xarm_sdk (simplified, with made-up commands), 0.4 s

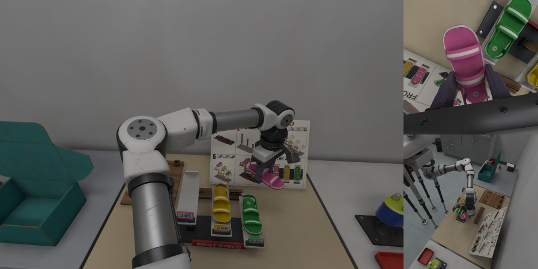R 728 -201 202, 0 0 -100, -63 78 0, 46. Base. Camera 259 1 673, 83 1 -56, 2 -100 0
arm.set_servo_cartesian([727.9, -200.8, 201.9, -179.9, -0.3, -141.1])
arm.set_gripper_position(355)
base.move(0.0, 0.0, 0.0)

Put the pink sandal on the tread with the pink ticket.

arm.set_servo_cartesian([701.3, -106.3, 224.8, -179.9, -0.7, -157.1])
arm.set_gripper_position(344)
